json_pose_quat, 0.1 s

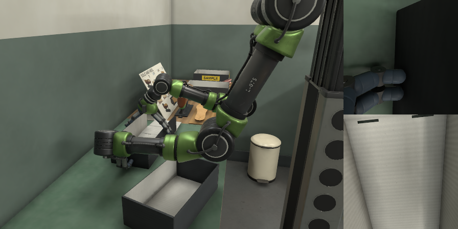R 546 -150 72, 1 0 -100, -100 7 -1, 126, tips 0 -105 125, 12 101 129, -12 101 130. L 560 46 24, 3 -49 -87, -10 -87 49, 7, tips 0 21 127, 12 -3 129, -12 -3 129. Base. Camera 186 905 552, 22 -92 -34, -97 -23 0
{"right": {"position": [0.546, -0.150, 0.072], "rotation": [0.004, -0.681, 0.732, -0.004], "gripper": 0.126, "thumb": [0.000, -0.105, 0.125], "index": [0.012, 0.101, 0.129], "middle": [-0.012, 0.101, 0.130]}, "left": {"position": [0.560, 0.046, 0.024], "rotation": [0.253, 0.966, -0.046, 0.027], "gripper": 0.007, "thumb": [0.000, 0.021, 0.127], "index": [0.012, -0.003, 0.129], "middle": [-0.012, -0.003, 0.129]}, "base": [0.000, 0.000, 0.000]}

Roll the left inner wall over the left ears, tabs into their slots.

{"right": {"position": [0.547, -0.151, 0.068], "thumb": [0.000, -0.106, 0.124], "index": [0.012, 0.104, 0.127], "middle": [-0.012, 0.104, 0.127]}, "left": {"position": [0.559, 0.046, 0.008], "rotation": [0.274, 0.960, -0.045, 0.024], "gripper": 0.000, "thumb": [0.000, 0.004, 0.117], "index": [0.012, 0.010, 0.121], "middle": [-0.012, 0.011, 0.121]}}
